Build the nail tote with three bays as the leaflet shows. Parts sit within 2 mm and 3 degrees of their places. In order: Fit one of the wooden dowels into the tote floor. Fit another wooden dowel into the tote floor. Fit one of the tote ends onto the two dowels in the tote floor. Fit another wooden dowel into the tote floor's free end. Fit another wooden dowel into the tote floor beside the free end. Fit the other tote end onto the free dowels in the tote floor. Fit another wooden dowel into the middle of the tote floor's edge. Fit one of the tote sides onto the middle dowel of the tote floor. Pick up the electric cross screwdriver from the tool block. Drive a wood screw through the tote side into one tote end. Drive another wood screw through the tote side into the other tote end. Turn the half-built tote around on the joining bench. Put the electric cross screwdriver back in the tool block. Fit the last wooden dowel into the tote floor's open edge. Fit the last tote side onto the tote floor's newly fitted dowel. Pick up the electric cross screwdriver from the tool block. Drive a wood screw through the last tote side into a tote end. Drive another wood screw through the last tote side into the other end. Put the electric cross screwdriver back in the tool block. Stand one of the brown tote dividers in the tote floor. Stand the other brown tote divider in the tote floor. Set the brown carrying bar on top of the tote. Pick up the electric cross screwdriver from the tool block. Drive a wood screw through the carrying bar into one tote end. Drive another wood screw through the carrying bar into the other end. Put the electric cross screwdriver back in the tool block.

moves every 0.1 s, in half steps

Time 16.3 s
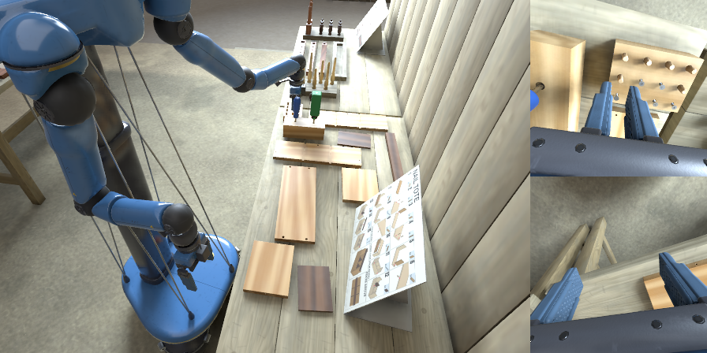C544 R451719380511599495535501594094e374679417 L534726605500600500513500599020e477658551

hold
hold
L497500501
L497500503
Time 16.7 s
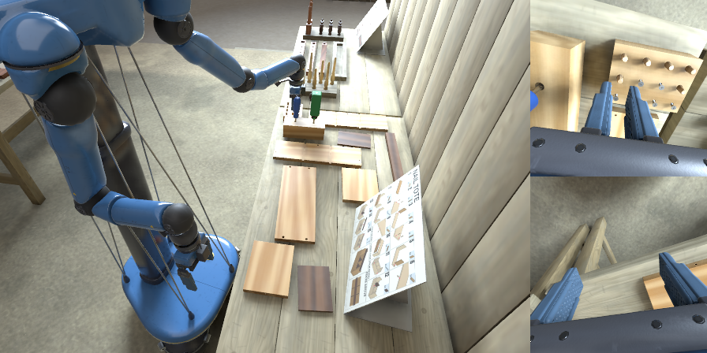C544 R451719380511599494535501594094e374679417 L534726606500600500513500599020e476658551

hold
hold
L503520499
L503540499
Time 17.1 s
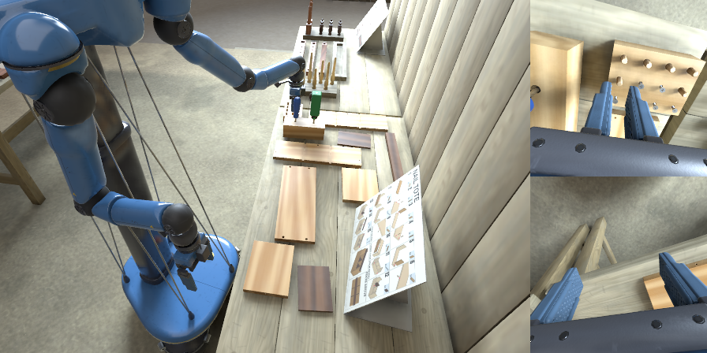C544 R450719380511599495535501594094e374679417 L534729606500600500513500599020e477657551

L503540499500502500500
L500528500
L498514499
hold
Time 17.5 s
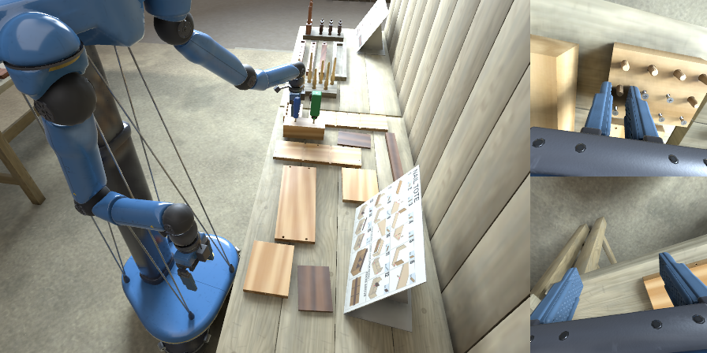C544 R451719380511599495535501594094e374679417 L534735606500600500514500599020e478656552

hold
hold
hold
L500500500500500500480
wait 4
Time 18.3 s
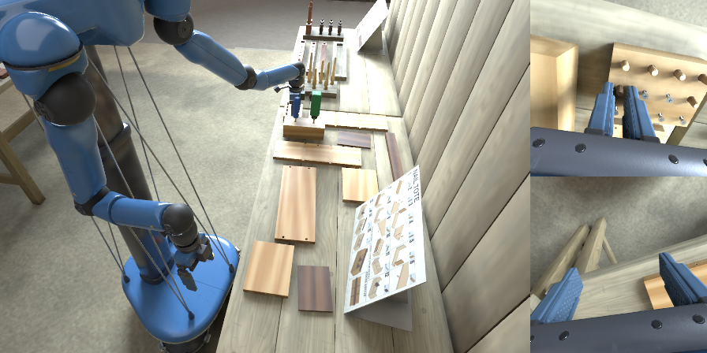C544 R451719380511599495535501594094e374679417 L534734606500600500514500599008e478656552

hold
hold
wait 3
L500488500
L500476500
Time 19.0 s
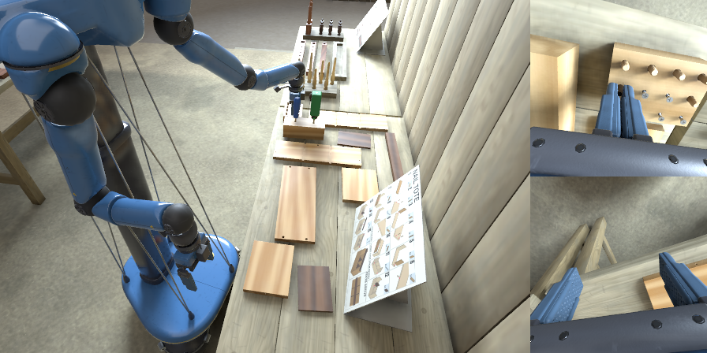C544 R451719380511599494535501594094e374679417 L534734606500600500514500599006e478656552

L502466501500498500500
L505458504502496501500
L517442512508486503500
L532426518513474505500
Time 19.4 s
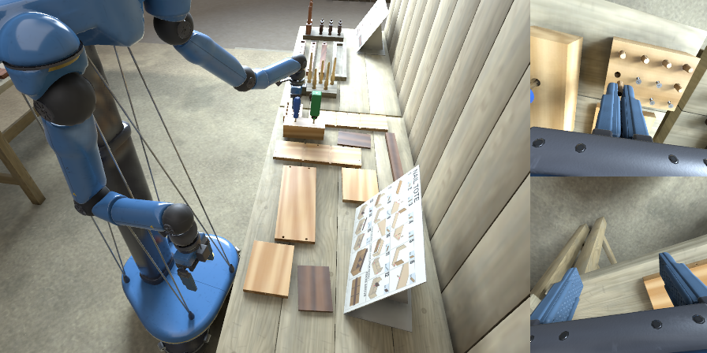C544 R450719380511599494535501594094e374679417 L536724607499600503509497600006e478657551

L551412511516464501500
L565406497519458500500
L575414473518458498500
L581428450513460492500
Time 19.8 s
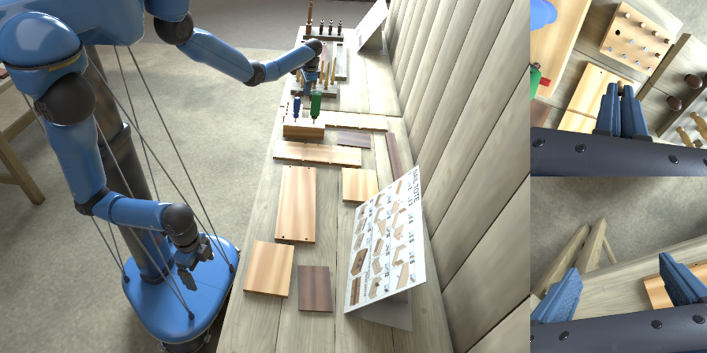C544 R451719380511599494535501594094e374679417 L549705606496599515480484597006e487650549

L580448428510464491500
L576464414505468491500
L572480404503472491500
L566494396501476490500
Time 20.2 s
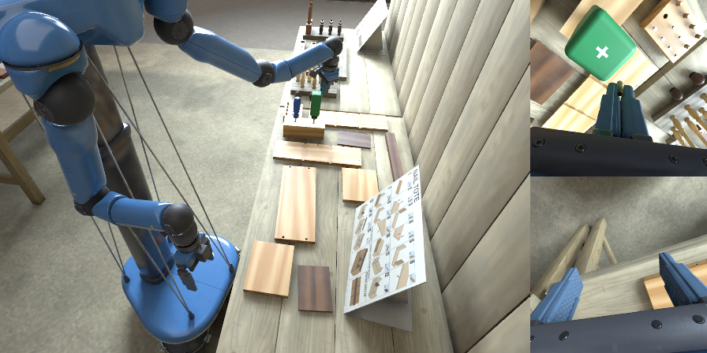C544 R451719380511599494535501594094e374679417 L566696588499598520455481587006e496647540

L557508391499478491500
L547518389498478495500
L537528388499478496500
L527536387501478496500
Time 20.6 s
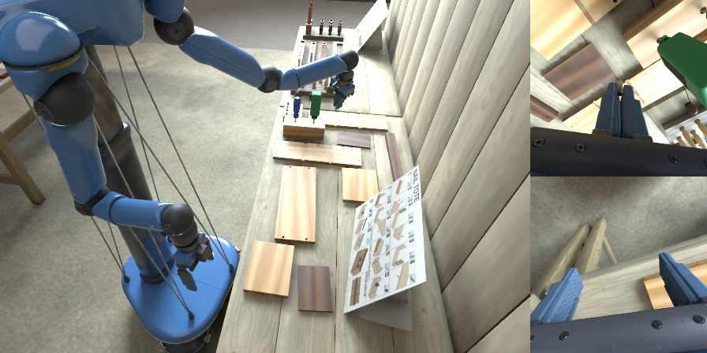C544 R451719380511599494535501594094e374679417 L577700564500598520440484579006e501647529

L515546389503476499500
L506552392504474499500
L498552391505476498500
L491550391505478498500
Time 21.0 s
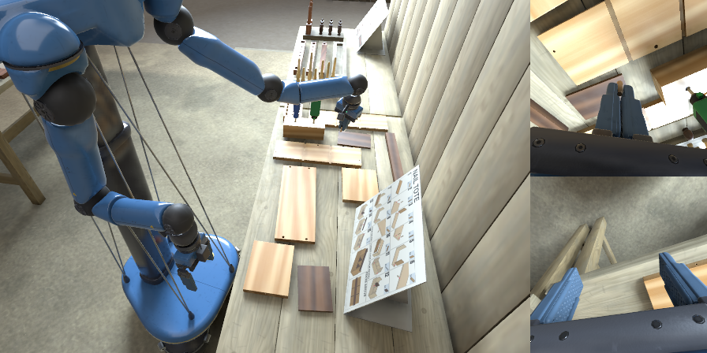C544 R451719380511599494535501594094e374679417 L579711539497597523427482566006e501649516

L488546388504478495500
L485542385502480494500
L481538385500482494500
L479532385498482493500
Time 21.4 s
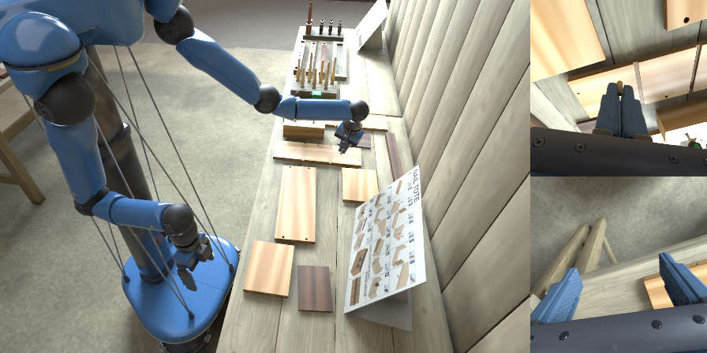C544 R451719380511599494535501594094e374679417 L576720514497597525417484553006e498653504

L475528383496482492500
L471524382494484492500
L465522382492486493500
L462520385492486493500
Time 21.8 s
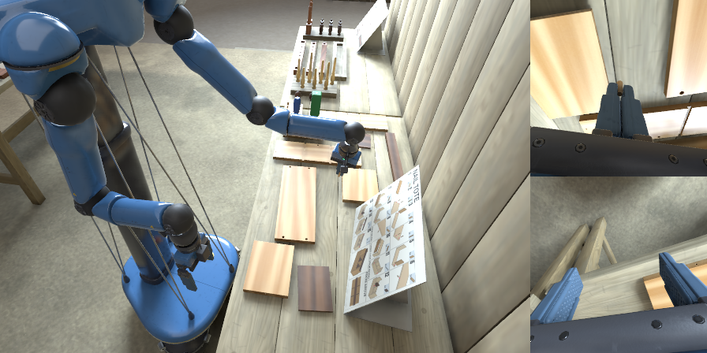C544 R451719380511599494535501594094e374679417 L569726488500598522410490543006e493657494

L457518386491484495500
L453516386489486494500
L446512388489486496500
L438510392488486498500
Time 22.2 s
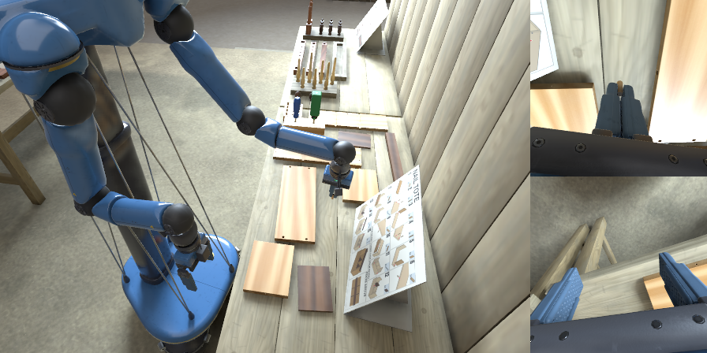C544 R451719380511599494535501594094e374679417 L559730463502599515406497533006e485661485

L435508395488488498500
L431508395487488500500
L427504400487488502500
L425502406487488502500
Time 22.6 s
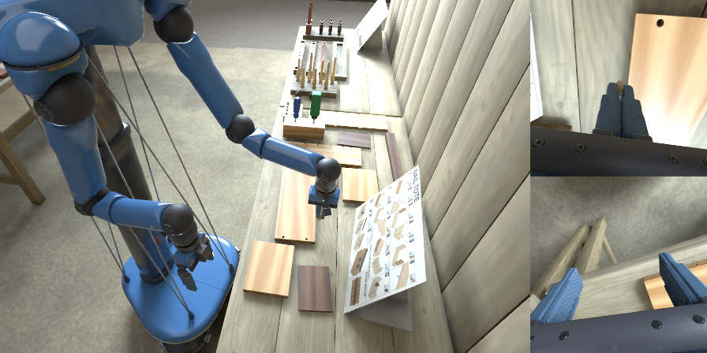C544 R451719380511599495535501594094e374679417 L544731440501600506403500524006e476665480

L433502424489490502500
L447502446492492504500
L472500471495496502500
L493500491
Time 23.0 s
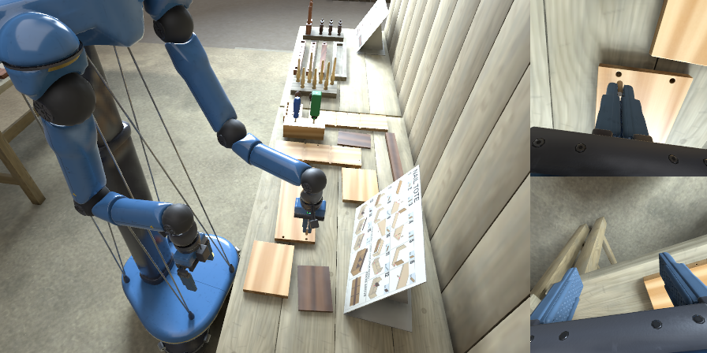C544 R450719380511599495535501594094e374679417 L532731427500600500402500518006e470667477

L500500500
hold
hold
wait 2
L503498499
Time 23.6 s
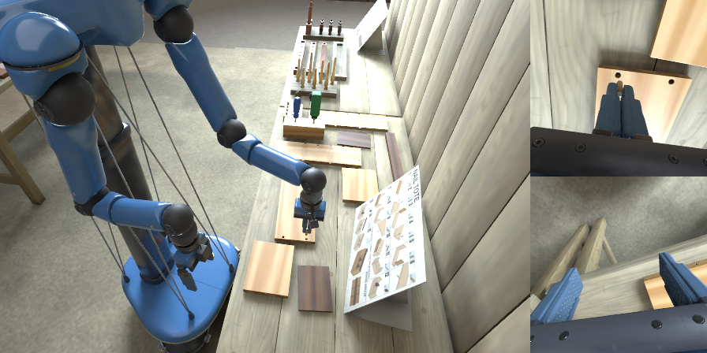C544 R451719380511599495535501594094e374679417 L532731427500600500402500518006e470667477

hold
hold
hold
L499520502
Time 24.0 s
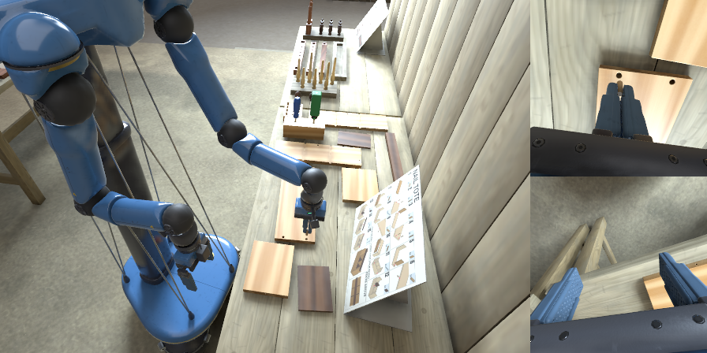C544 R451719380511599495535501594094e374679417 L533731427500600500402500518006e471667477

L499540502
L500536500501500498500
L502522501
L500516500
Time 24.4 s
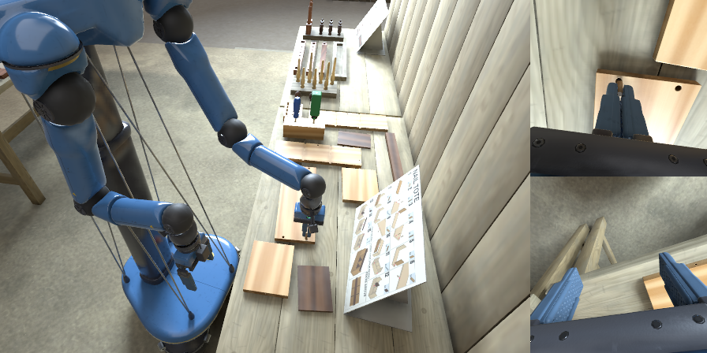C544 R450719380511599494535501594094e374679417 L533737427500600500402500518006e471666477

hold
hold
hold
L500506500
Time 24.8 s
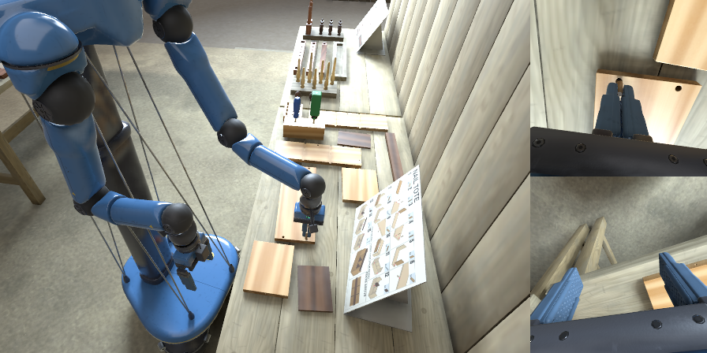C544 R450719380511599494535501594094e374679417 L533737427500600500402500518006e471666477

L500498500
L500488500
L500482500
L499486502
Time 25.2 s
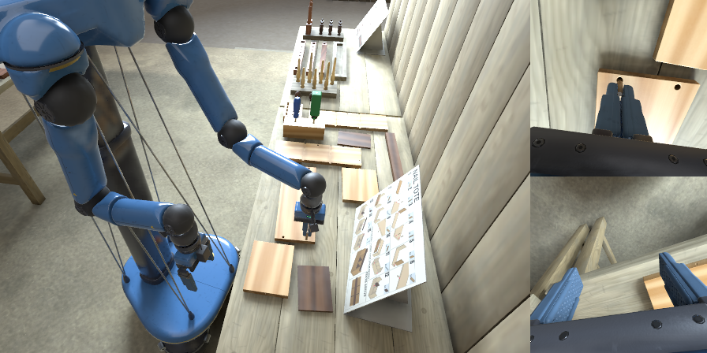C544 R451719380511599495535501594094e374679417 L533735427500600500402500518006e471667477

hold
hold
hold
hold
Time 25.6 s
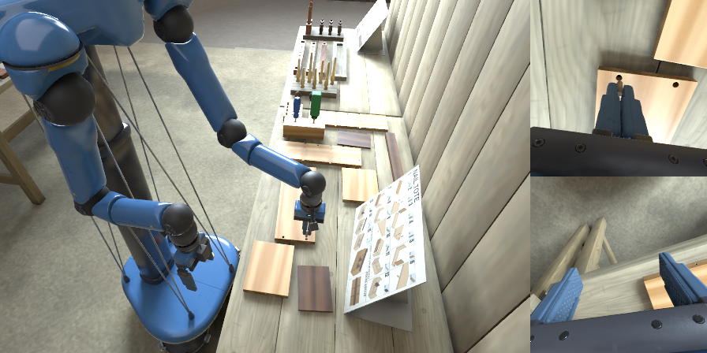C544 R451719380511599495535501594094e374679417 L533734427500600500402500518006e471667477

hold
L501510498
L501520498499498502500
L500520500
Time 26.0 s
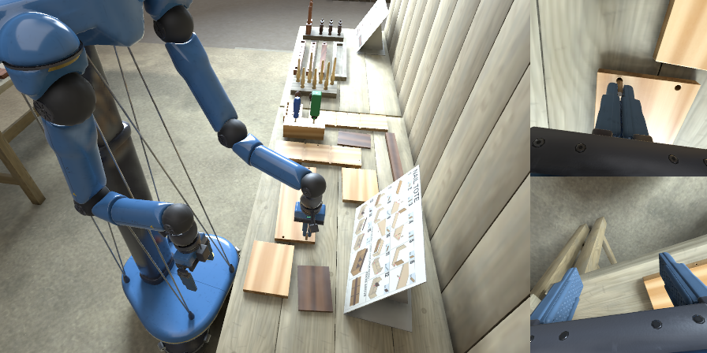C544 R450719380511599495535501594094e374679417 L533737427500600500402500517006e471666477

L500514500
L500514500
hold
hold
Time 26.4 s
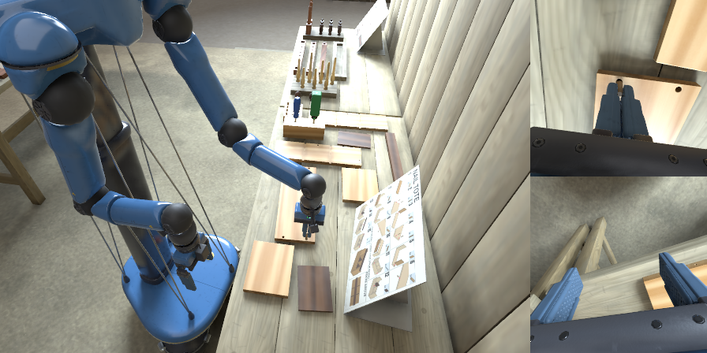C544 R450719380511599494535501594094e374679417 L533737427500600500401500517006e472666476

L500506500
L500498500
L500496500
hold
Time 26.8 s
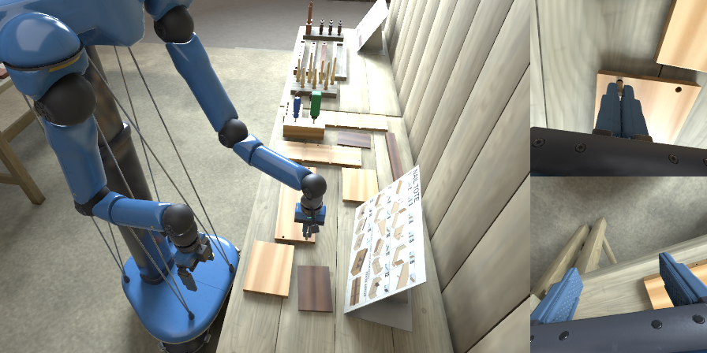C544 R451719380511599495535501594094e374679417 L533737427499600500401500517006e471666477

hold
hold
L501502503501502498500
L501508504
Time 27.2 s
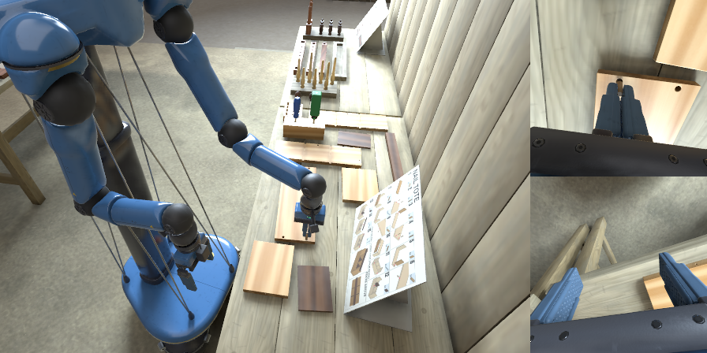C544 R450719380511599494535501594094e374679417 L533737427500600500402500518006e471666477

L501510504
L499512502
hold
hold
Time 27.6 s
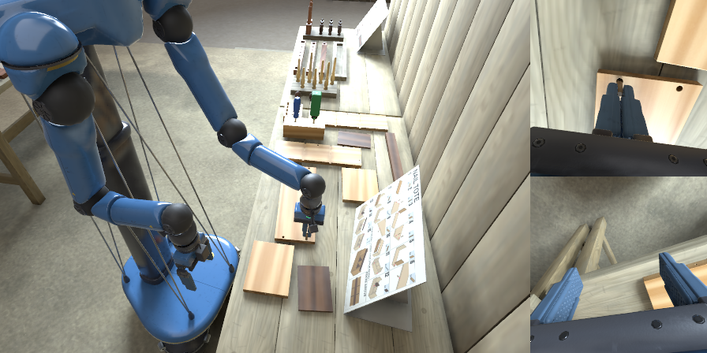C544 R450719380511599494535501594094e374679417 L533737427501600500402501518006e471666477

hold
L499504502
L499496502
hold
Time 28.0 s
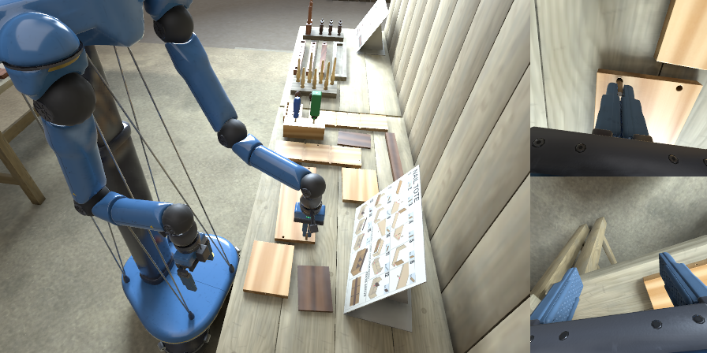C544 R451719380511599495535501594094e374679417 L533737427500600500402500518006e471667477

L499496502
hold
hold
L499504496
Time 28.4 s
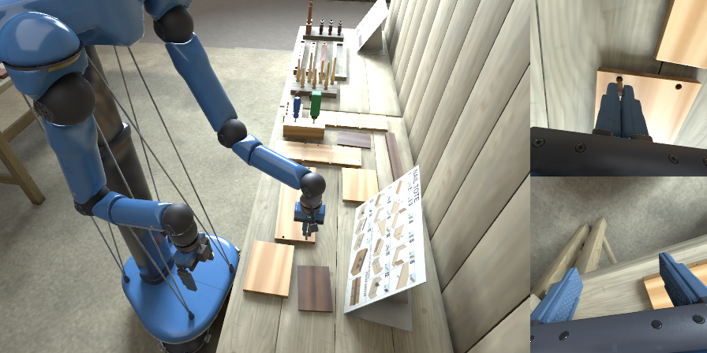C544 R450719380511599494535501594094e374679417 L533736428500600500402500518006e471667477

L500510494
L501510496
L501512498498500499500
L501514498
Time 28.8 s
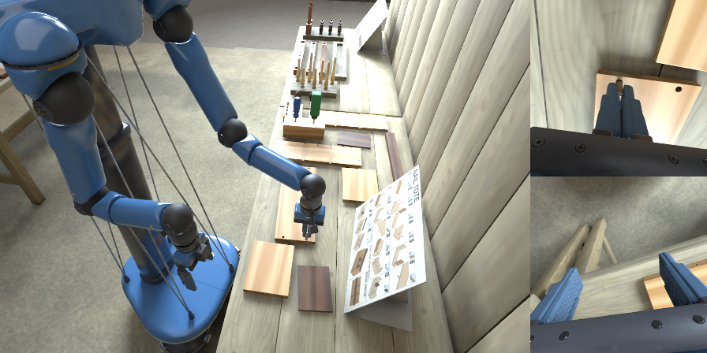C544 R450719380511599494535501594094e374679417 L533737427500600500402500518006e471666476

hold
hold
hold
L501504503
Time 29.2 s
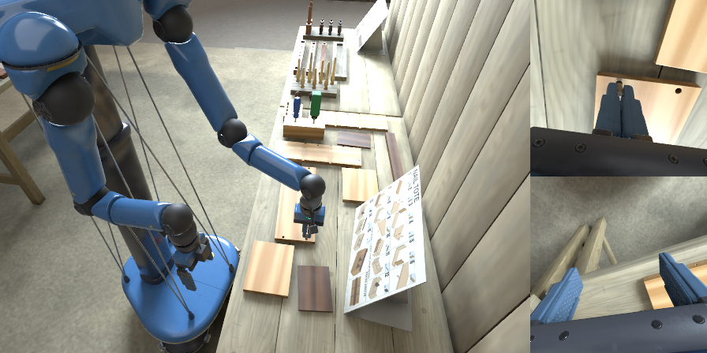C544 R450719380511599494535501594094e374679417 L533737426500600500402500518006e471666476

L501496503
hold
L500496500
hold
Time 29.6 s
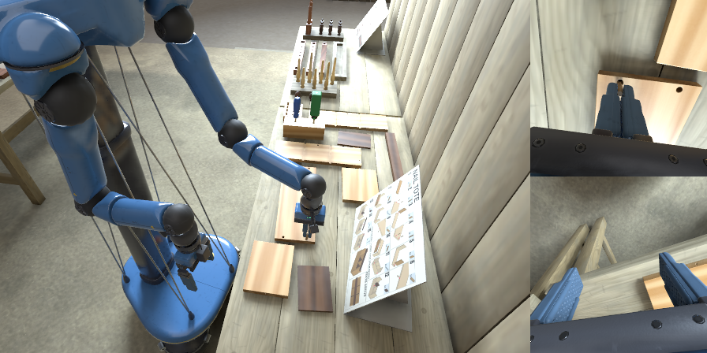C544 R451719380511599495535501594094e374679417 L533737427500600500402500518006e471667477

hold
L497502501
L497508503
L497510503
